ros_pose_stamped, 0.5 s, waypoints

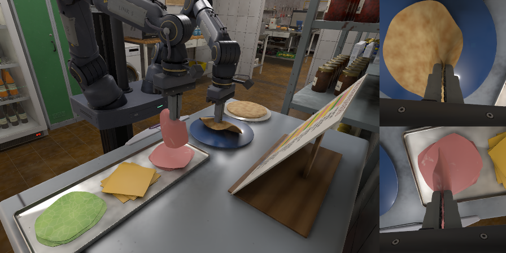R 525 -183 136, 0 0 -100, -9 -100 0, 3. L 551 8 69, 0 1 -100, 8 -100 -1, 3. Base. Camera 920 -577 402, -57 67 -48, 75 66 4
right_pose: {position: {x: 0.5248, y: -0.1830, z: 0.1363}, orientation: {x: 0.999, y: -0.045, z: 0.000, w: 0.000}}
right_gripper: {position: 0.0032}
left_pose: {position: {x: 0.5513, y: 0.0076, z: 0.0688}, orientation: {x: -0.999, y: -0.040, z: 0.001, w: 0.003}}
left_gripper: {position: 0.0032}
base: {forward: 0.0000, left: 0.0000, turn_left: 0.000}

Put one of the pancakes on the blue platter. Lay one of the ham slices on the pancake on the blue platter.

right_pose: {position: {x: 0.5248, y: -0.1828, z: 0.1362}, orientation: {x: 0.999, y: -0.045, z: -0.001, w: 0.000}}
right_gripper: {position: 0.0054}
left_pose: {position: {x: 0.5521, y: -0.0052, z: 0.0236}, orientation: {x: -0.999, y: -0.040, z: 0.000, w: 0.001}}
left_gripper: {position: 0.0049}
base: {forward: 0.0000, left: -0.0001, turn_left: 0.000}
